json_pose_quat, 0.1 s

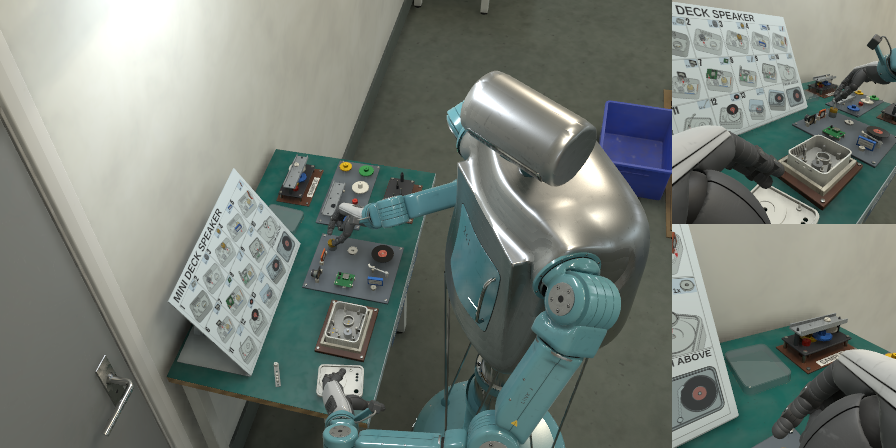R 330 -397 884, 58 5 -82, 7 -100 0, 12, tips 16 27 124, 16 66 126, 6 43 74. L 390 78 927, -64 -38 -67, -51 86 0, 96, tips 15 12 123, 21 -106 124, 4 -106 125. Base. Camera 556 856 2367, -12 -65 -75, -97 25 -6
{"right": {"position": [0.330, -0.397, 0.884], "rotation": [0.013, -0.952, -0.034, -0.303], "gripper": 0.012, "thumb": [0.016, 0.027, 0.124], "index": [0.016, 0.066, 0.126], "middle": [0.006, 0.043, 0.074]}, "left": {"position": [0.390, 0.078, 0.927], "rotation": [0.391, 0.243, -0.881, 0.107], "gripper": 0.096, "thumb": [0.015, 0.012, 0.123], "index": [0.021, -0.106, 0.124], "middle": [0.004, -0.106, 0.125]}, "base": [0.000, 0.000, 0.000]}

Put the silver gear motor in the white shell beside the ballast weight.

{"right": {"position": [0.328, -0.421, 0.870], "rotation": [-0.001, -0.946, -0.002, -0.324], "gripper": 0.013, "thumb": [0.015, 0.027, 0.124], "index": [0.016, 0.066, 0.125]}}
